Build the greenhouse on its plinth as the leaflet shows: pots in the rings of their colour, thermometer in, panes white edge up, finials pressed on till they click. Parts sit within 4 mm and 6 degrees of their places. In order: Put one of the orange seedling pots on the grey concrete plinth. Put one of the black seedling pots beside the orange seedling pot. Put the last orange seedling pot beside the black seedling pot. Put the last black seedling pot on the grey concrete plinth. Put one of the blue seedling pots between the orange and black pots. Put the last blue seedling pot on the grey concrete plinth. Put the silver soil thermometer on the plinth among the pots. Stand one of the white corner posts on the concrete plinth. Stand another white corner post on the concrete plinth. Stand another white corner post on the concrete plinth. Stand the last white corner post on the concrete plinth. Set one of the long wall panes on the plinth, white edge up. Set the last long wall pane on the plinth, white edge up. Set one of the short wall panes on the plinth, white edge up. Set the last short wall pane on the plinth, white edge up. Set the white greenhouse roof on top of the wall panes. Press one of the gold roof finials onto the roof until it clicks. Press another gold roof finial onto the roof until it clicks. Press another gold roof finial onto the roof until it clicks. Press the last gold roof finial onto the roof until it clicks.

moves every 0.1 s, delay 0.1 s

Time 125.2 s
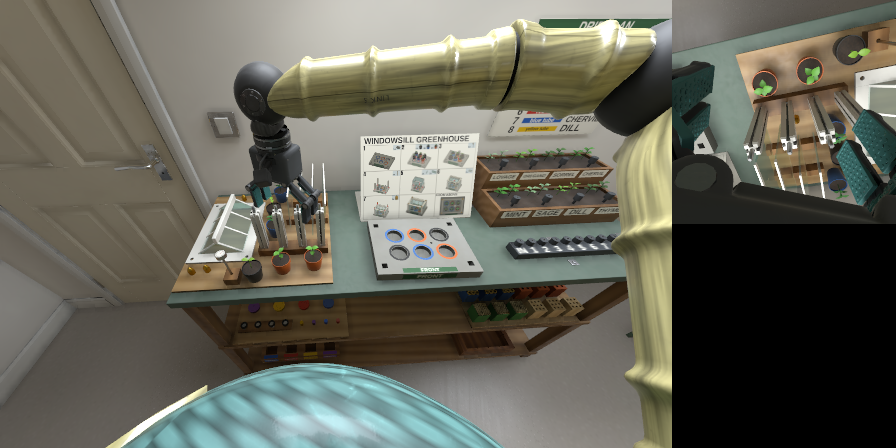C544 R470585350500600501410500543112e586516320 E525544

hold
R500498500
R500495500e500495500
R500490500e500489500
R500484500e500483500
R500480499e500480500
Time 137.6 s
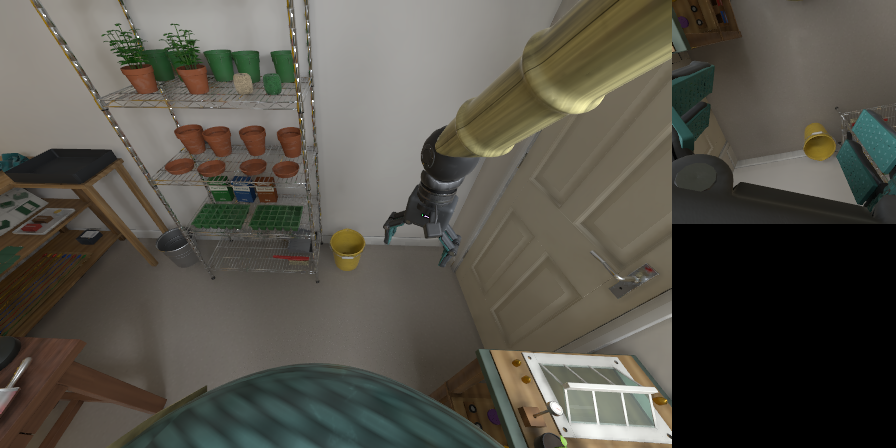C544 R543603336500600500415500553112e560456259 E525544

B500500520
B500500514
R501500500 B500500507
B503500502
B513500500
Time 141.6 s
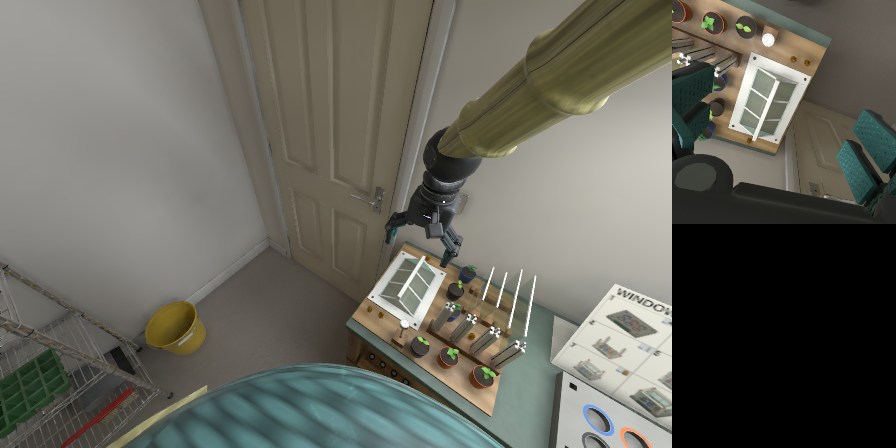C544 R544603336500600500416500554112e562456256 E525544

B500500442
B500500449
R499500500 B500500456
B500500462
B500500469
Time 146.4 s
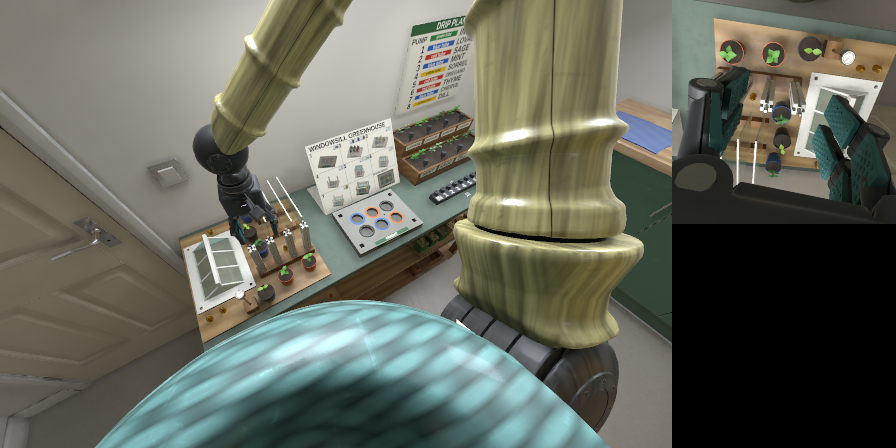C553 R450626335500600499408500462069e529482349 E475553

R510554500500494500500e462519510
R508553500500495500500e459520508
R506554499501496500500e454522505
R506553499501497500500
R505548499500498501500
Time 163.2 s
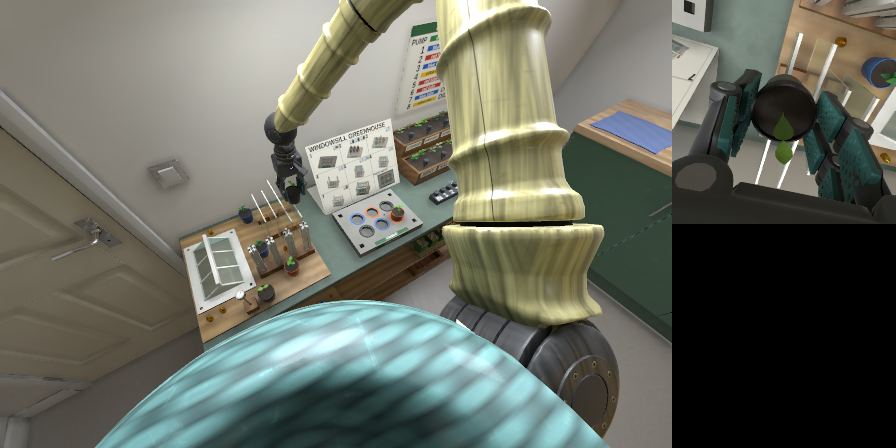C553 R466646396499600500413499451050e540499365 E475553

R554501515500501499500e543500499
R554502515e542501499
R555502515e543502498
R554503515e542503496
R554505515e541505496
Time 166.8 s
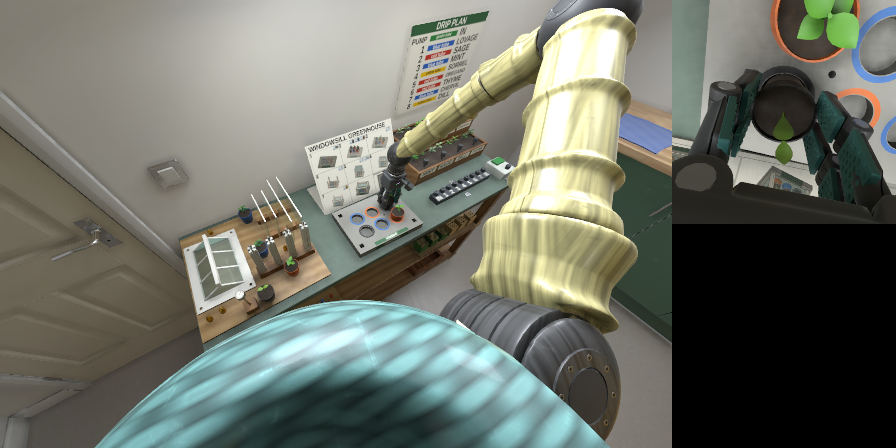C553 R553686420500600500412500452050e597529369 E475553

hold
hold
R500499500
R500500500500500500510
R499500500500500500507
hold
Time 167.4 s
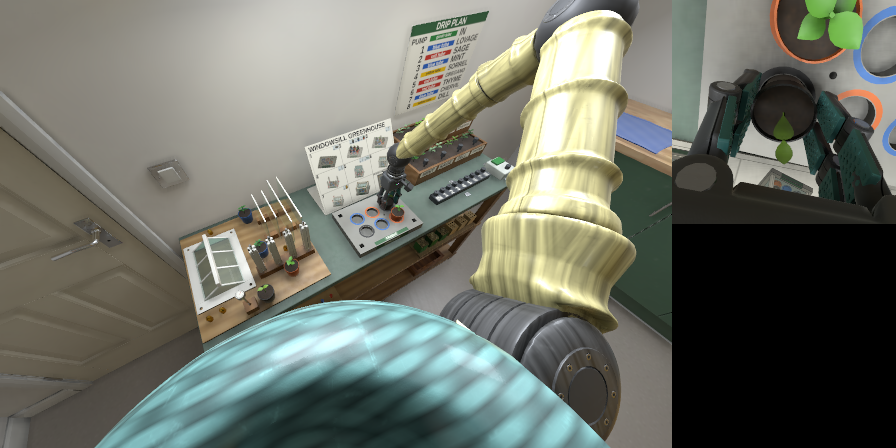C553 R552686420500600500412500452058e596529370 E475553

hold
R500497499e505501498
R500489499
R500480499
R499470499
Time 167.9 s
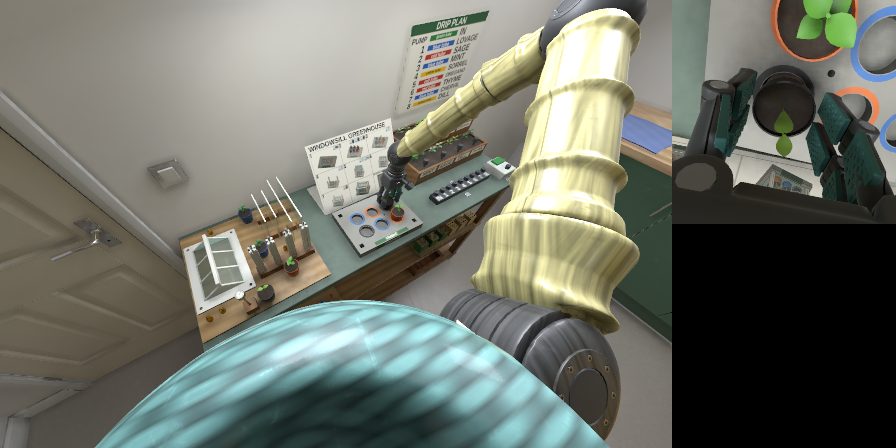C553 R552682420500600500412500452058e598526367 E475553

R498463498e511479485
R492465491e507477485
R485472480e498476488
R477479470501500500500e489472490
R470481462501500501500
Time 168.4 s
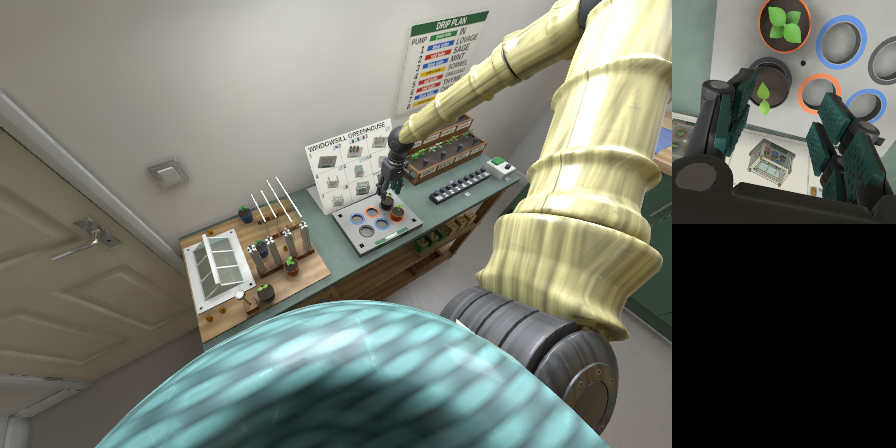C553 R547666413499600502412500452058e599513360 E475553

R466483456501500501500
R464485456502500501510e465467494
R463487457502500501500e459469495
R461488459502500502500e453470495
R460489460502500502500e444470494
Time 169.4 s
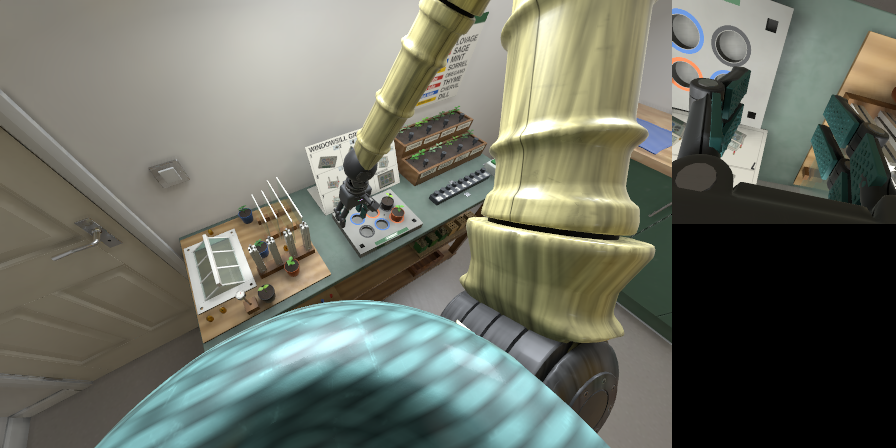C553 R505653370495599511412501453068e549484353 E475553

R451492469502500502500e478499498
R451492470502500502500e478501500
R451493472502499502500
R450496474502499502500
R449504475502500502500
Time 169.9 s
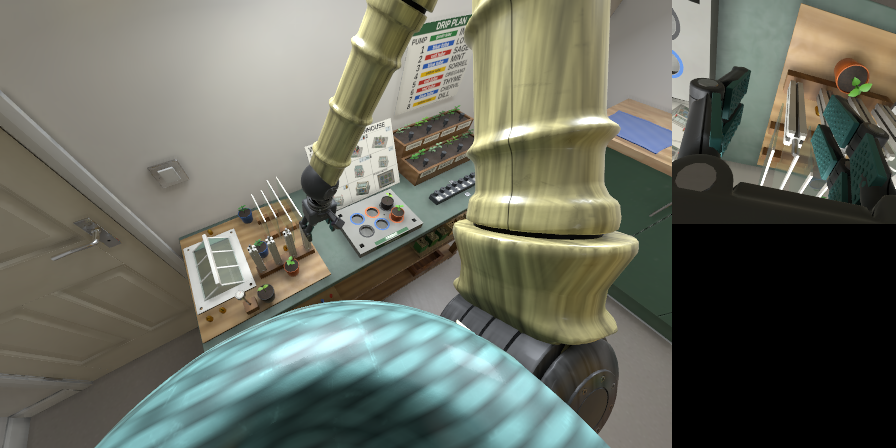C553 R479649355492598516412501452067e534484352 E475553

R451514477
R459528481501500502500
R468538486
R480542491
R489538496
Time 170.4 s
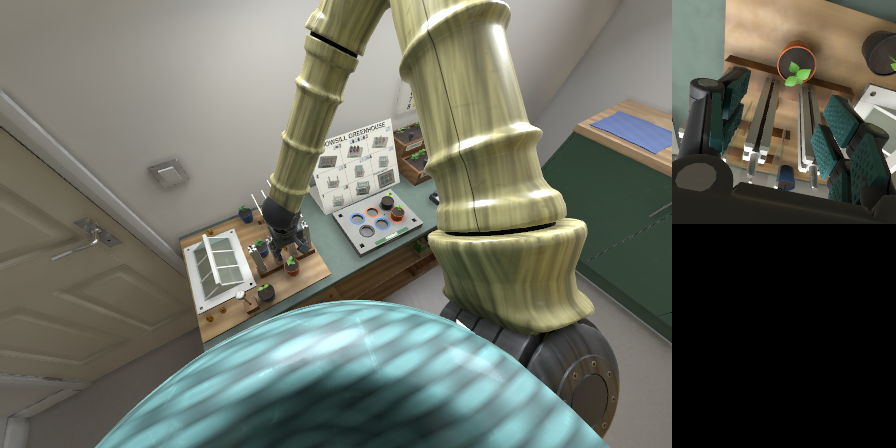C553 R460664345491598518412500453068e515502363 E475553

R496528498
R499518500
R501509500
hold
hold
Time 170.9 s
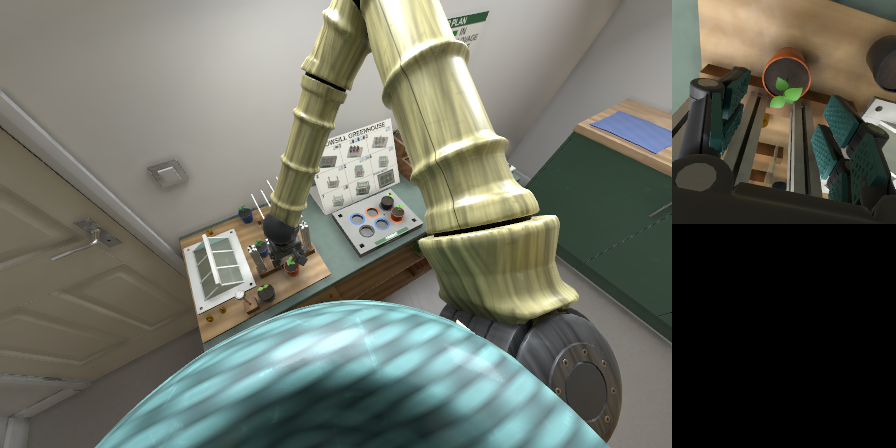C553 R459673345490598518412500453068e513512369 E475553

hold
hold
R500509500
R500519500e493519508
R500528501
R500530501501500500500
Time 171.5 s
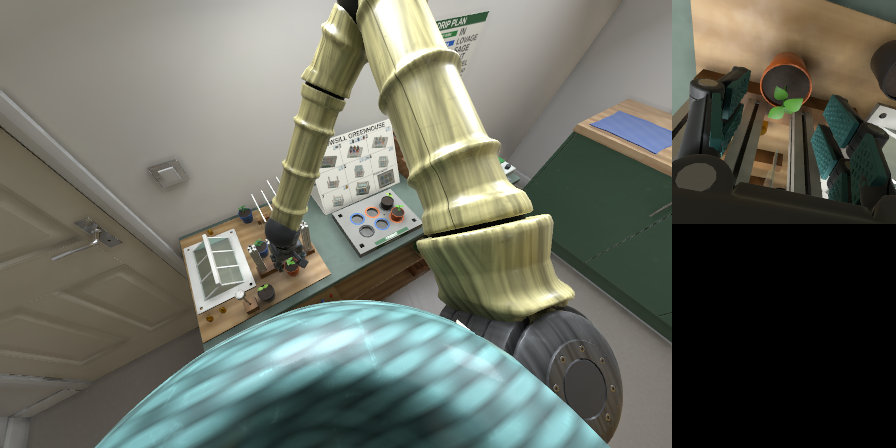C553 R459680345490598518412500453067e511520372 E475553

R501525499
R500517499
R500508500
hold
R499499499
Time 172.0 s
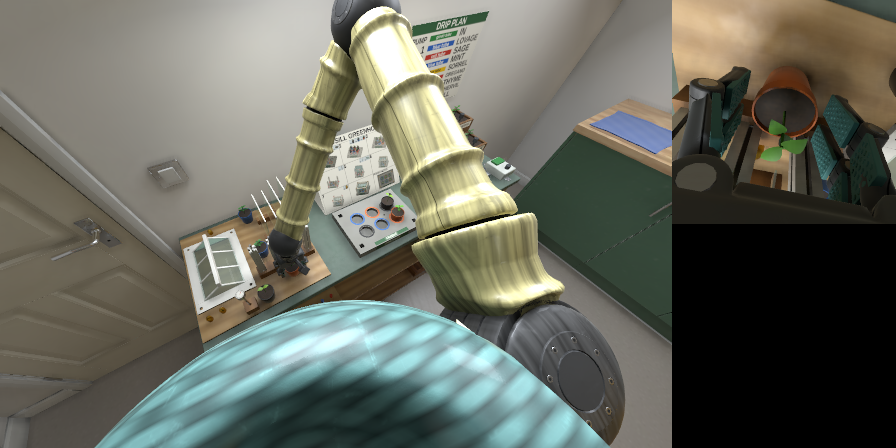C553 R459688345490598519412500453068e510529376 E475553

R499500499500500500478
R500500499
hold
hold
R500498500
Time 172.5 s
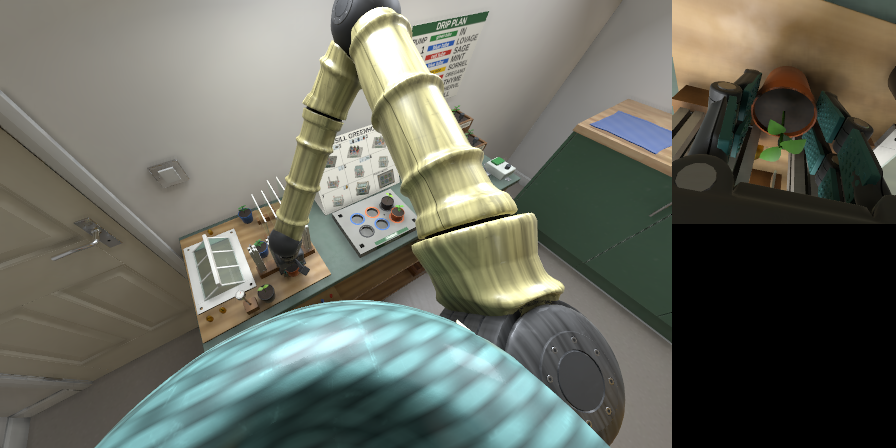C553 R459688345490598519412500453050e510529376 E475553

R501491500500500500494
R505483500
R519478502e518474494
R535477504
R547480506
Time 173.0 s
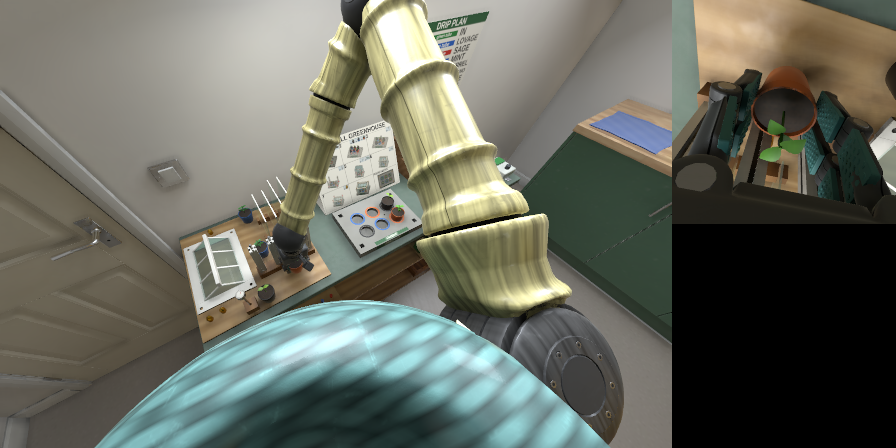C553 R467679346490598519412500452050e519520374 E475553

R553485508
R555489510e554485500
R555490513e552484495
R554491516e552484492
R553493520
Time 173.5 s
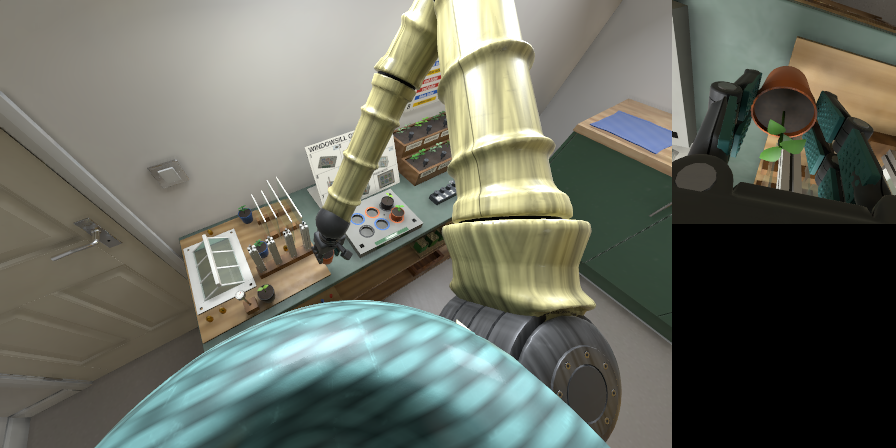C553 R496673352489598519412499452050e550512373 E475553

R551494526
R548494532e535480483
R542494538e519477482
R537495542e508479485
R532496547
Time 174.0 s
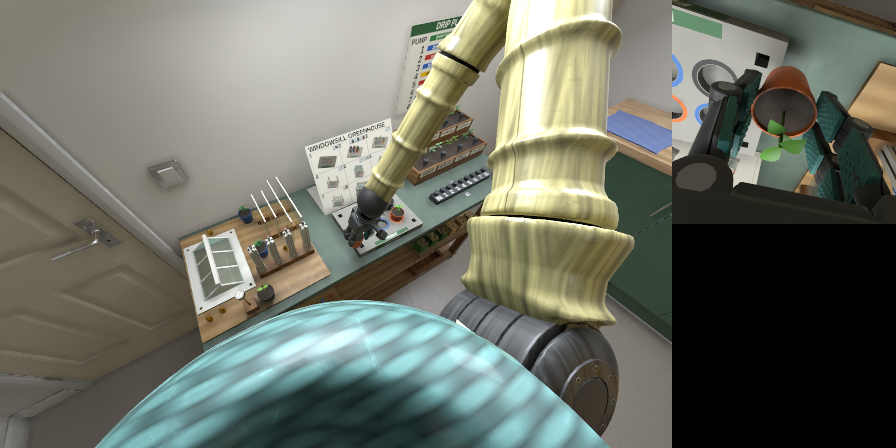C553 R520670369489598518412499452050e568502365 E475553

R529497550
R524499552
R521500554
R517503554
R514506551
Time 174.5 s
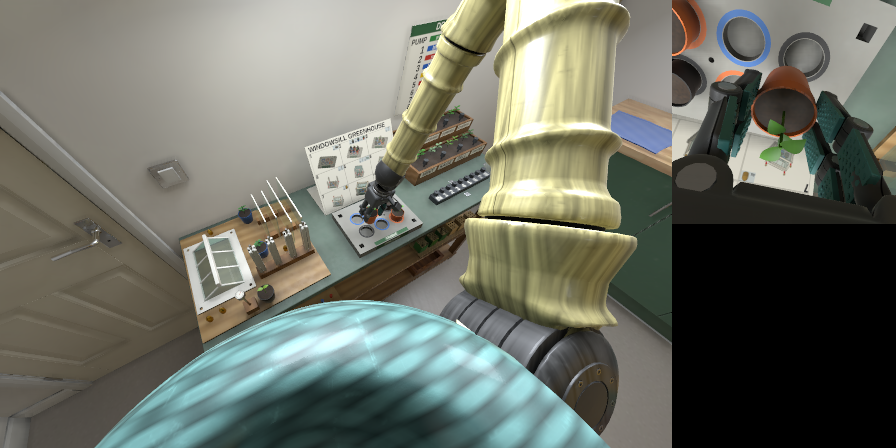C553 R533671397489598518412499453050e559499364 E475553

R511511542
R508515531
R504516516
R501513504
R500507499
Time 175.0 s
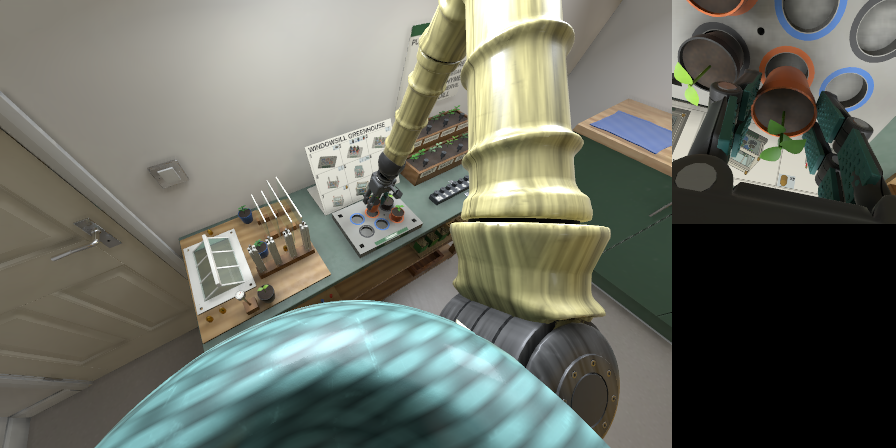C553 R536678411490598518412500453050e553506370 E475553

R500502499
hold
hold
R500504499
R501509499
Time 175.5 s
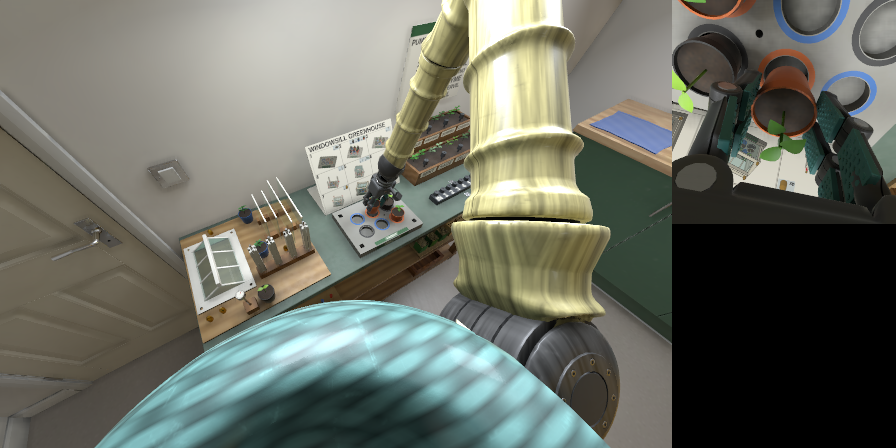C553 R536680411490598519412500453050e555508371 E475553

R501513500
R501513500
R500510499
R499506499
R499503499
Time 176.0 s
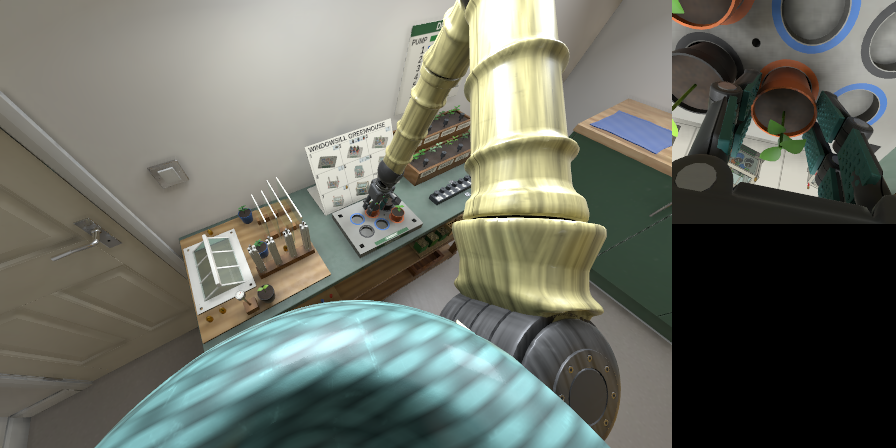C553 R537686411490598518412500453050e558513373 E475553

hold
hold
hold
R499499500500500500510
R499499500500500500508
hold
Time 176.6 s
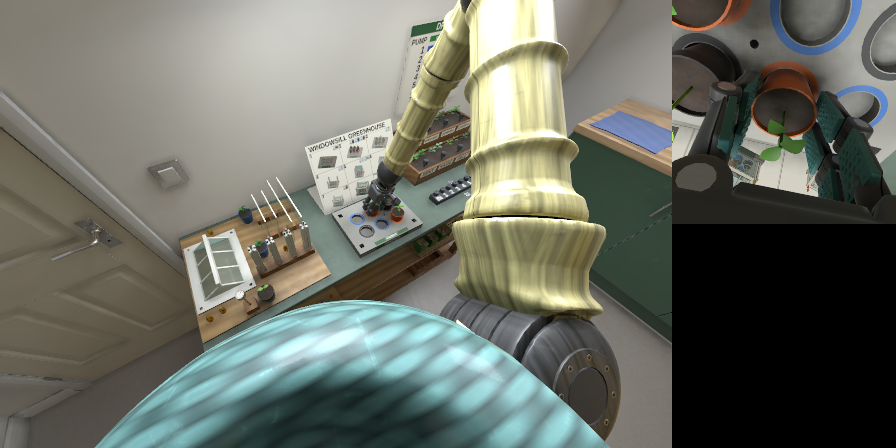C553 R536686411490598518412500453059e559514373 E475553

hold
R500495499
R500487499
R499473499
R498460499
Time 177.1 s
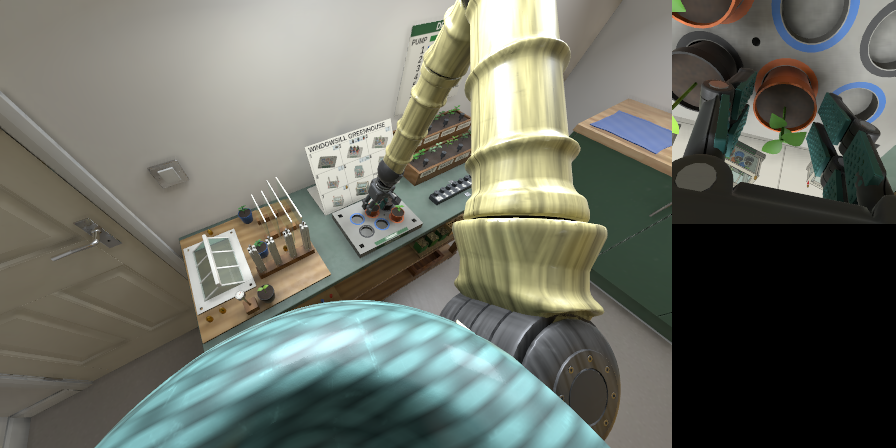C553 R536682411490598518412500453058e556508370 E475553

R496453494e468458474
R490453485499501499500e468457470
R483459476499503499500e469461470
R477468467498505500500
R473477460498507500500
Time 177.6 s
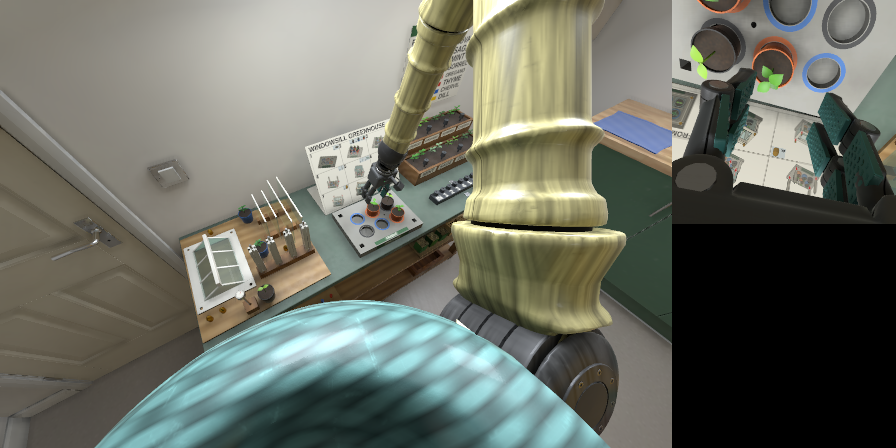C553 R531659404491598518411500455058e542487356 E475553

R470483457498508500500
R475489466498507500500
R487495484498503500500
hold
R500501501e489501499
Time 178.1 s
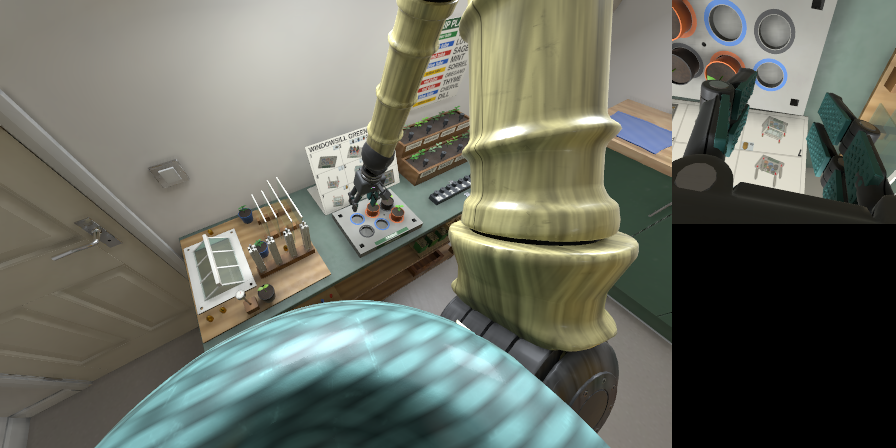C553 R521653388493598517407499464058e533480349 E475553

Re489500498
Re490500498
R497499497500500500510e490500498
R487497484499504500500e491495494
R474495468498508500500e491491488
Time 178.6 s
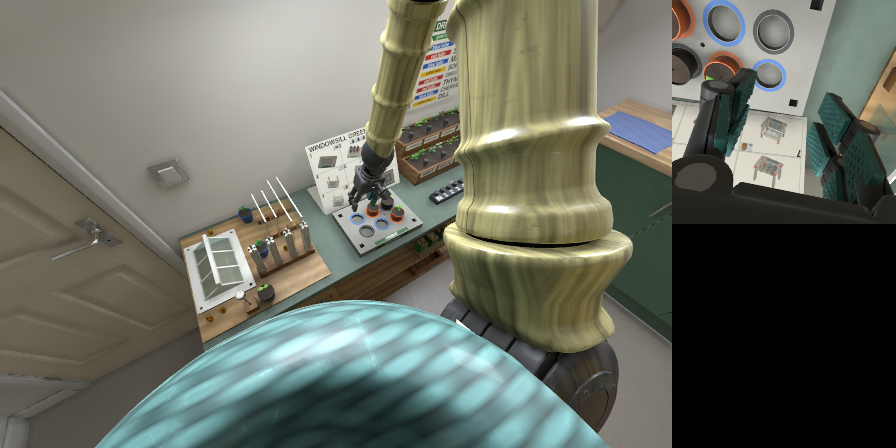C553 R520653387493598516406499465063e528480347 E475553

R467494459497511500500e489490486
R465494457497512500500e495493490
R463497458497512500500e495496494
R463500460497513500500e485498494
R461501461496513500500e473499491
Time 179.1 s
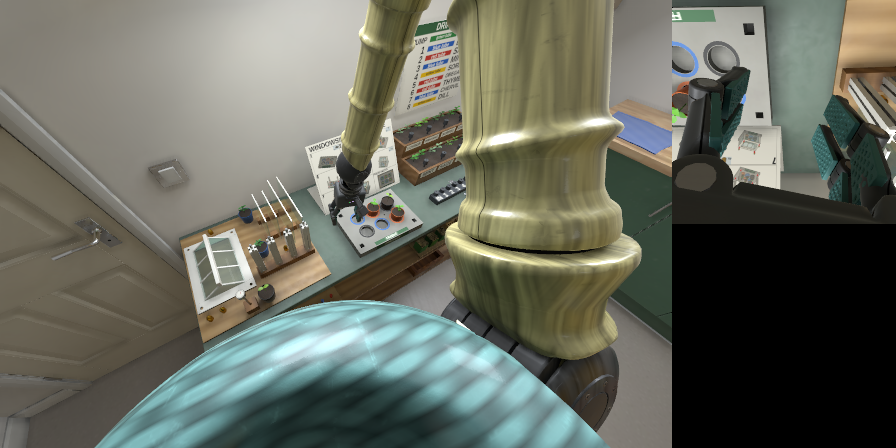C553 R502650366496599513401498486068e523476342 E475553

R459500461496513500500e470500490
R458501462496512500500
R457502464496512501500
R456504467496512501500e474506497
R456505469496512500500e477509500
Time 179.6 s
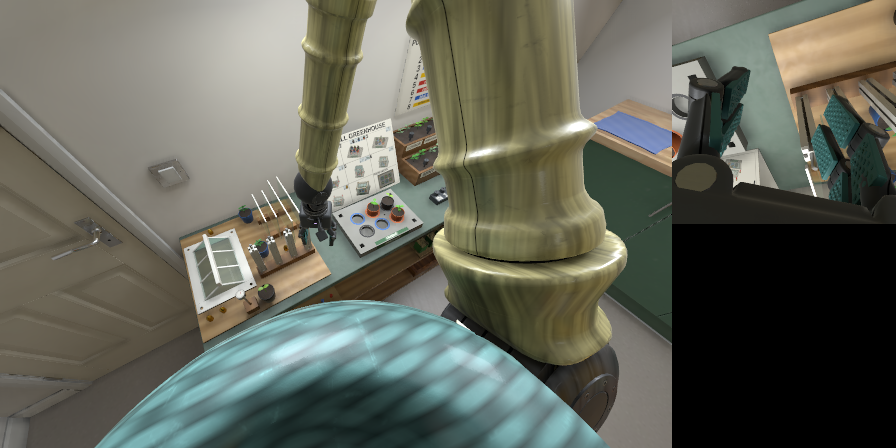C553 R480650346499600507401498510068e506477336 E475553

R455506470497511500500e475511499
R453508470497510501500e471512498
R454511471497509501500e467515497
R455515473497509501500e463517495
R457520475498507501500e459521493
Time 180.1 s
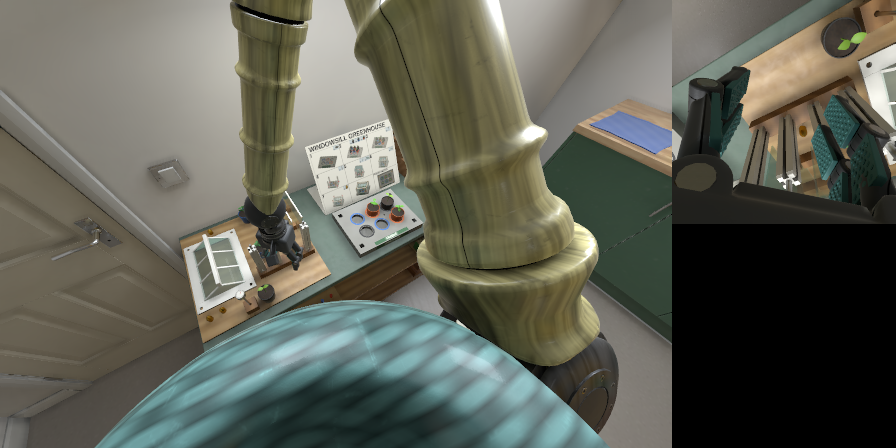C553 R456655330501600503404500529068e488484334 E475553

R460525478498506501500e455524490
R470529483e456525488
R480530490499502501500e461523487
R491524495e472518490
R497516499e483512495
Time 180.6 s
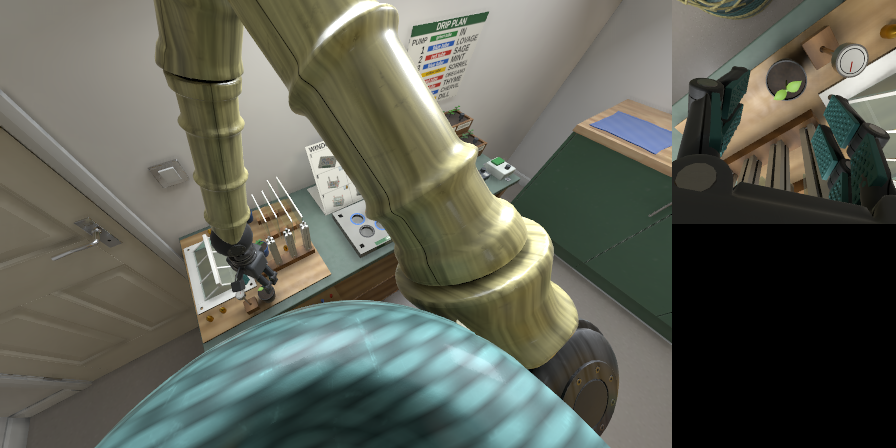C553 R440669321501600500407501537068e468496329 E475553

R500508500e491506497
Re496502498
hold
hold
hold
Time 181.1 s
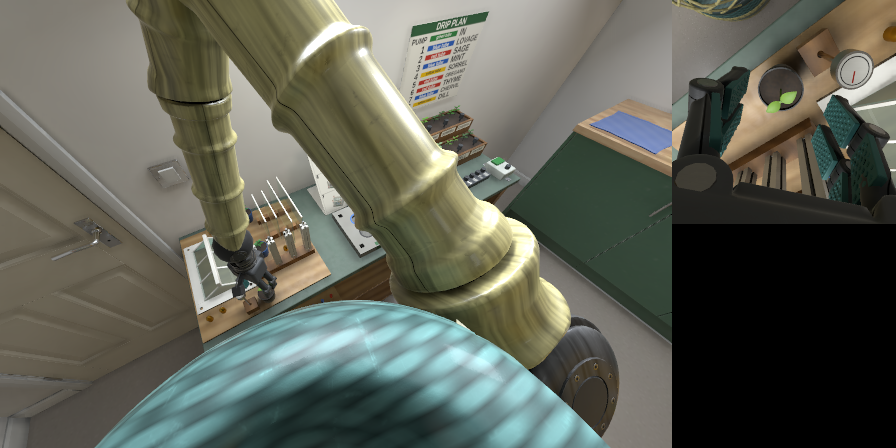C553 R440672321500600500407500537068e466498328 E475553

hold
R501500501
hold
R501500501
hold
hold
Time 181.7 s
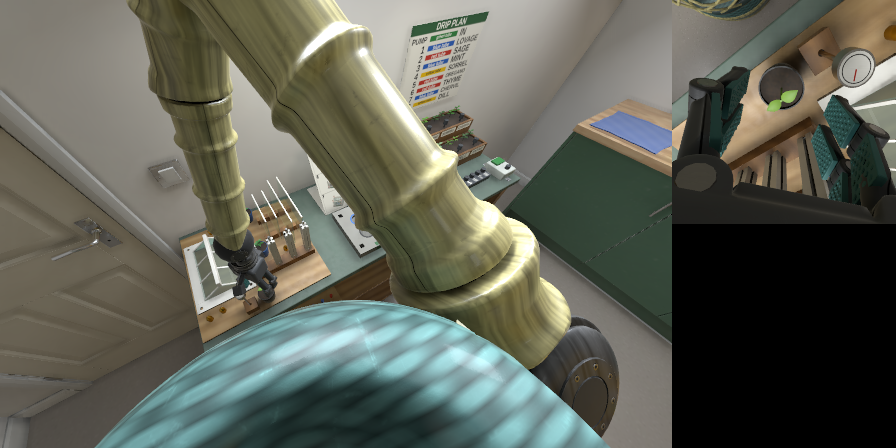C553 R440672322500600500407500537068e466498328 E475553

R500500499
Re503502505
Re509504514
Re514505520
Re515507522
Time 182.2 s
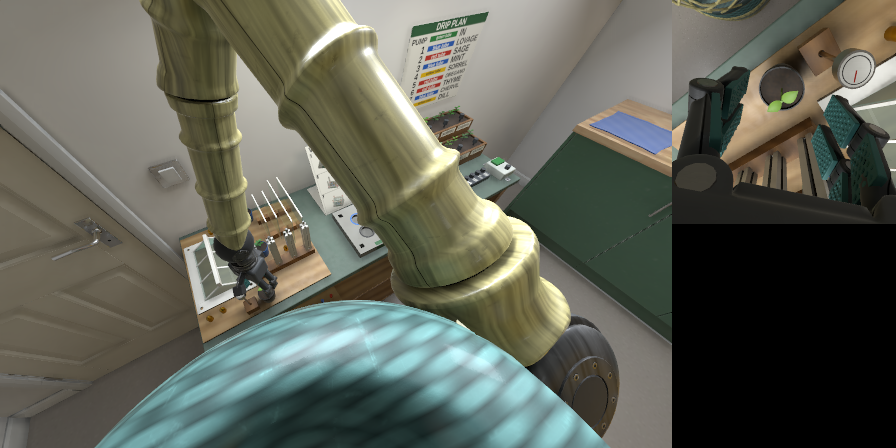C553 R440672321500600500407500537068e469499333 E475553

Re517508524
Re519510526
Re521512527
Re523515530
Re524517530
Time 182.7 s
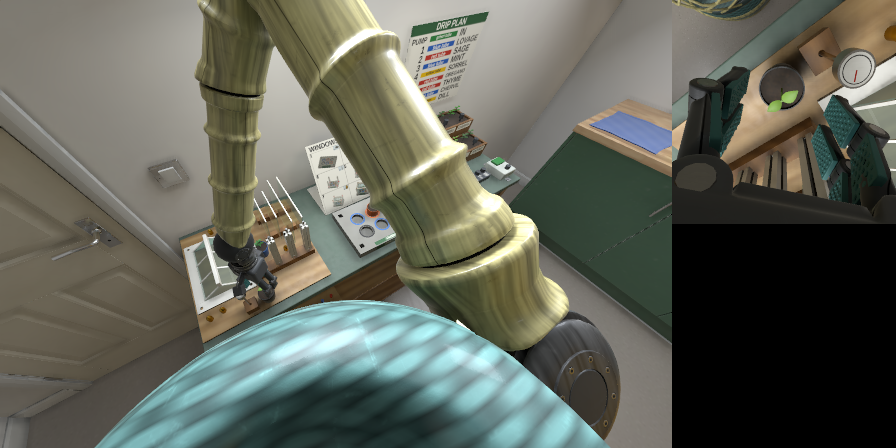C553 R440672321500600500407500537068e480505347 E475553

Re525519530
Re525521529
Re526522529
Re526524528
R501501500e525526526
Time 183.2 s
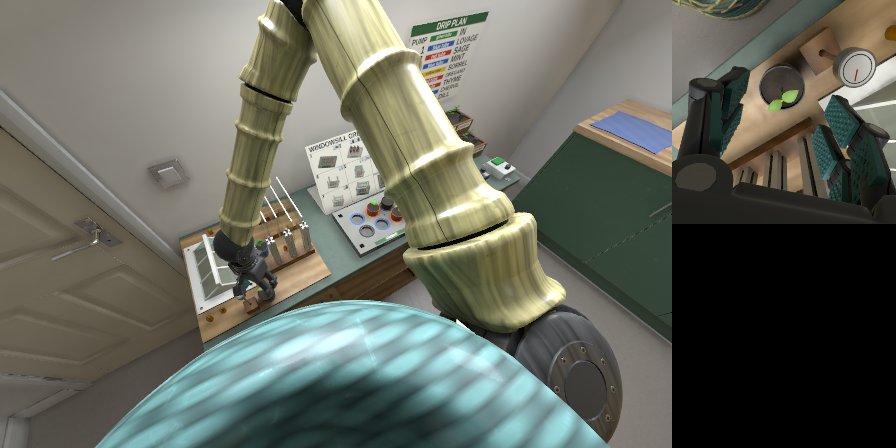C553 R440672321500600500407500537068e494516363 E475553

Re525527525
Re524528523
Re524530522
Re524532521
Re523532519
